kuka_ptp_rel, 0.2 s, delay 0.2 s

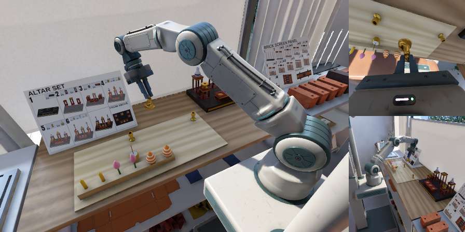R joints -29 51 -5 52 7 105 4, 556 266 216, -45 -16 -88, 35 -94 -1, 12. Torso joints 435. Base. Camera -99 413 587, 74 -30 -60, -41 -91 -6

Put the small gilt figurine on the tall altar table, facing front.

PTP_REL {A1 -0.01, A2 -0.02, A3 0.00, A4 0.12, A5 0.00, A6 -0.11, A7 0.00}
GRIP(9.3)
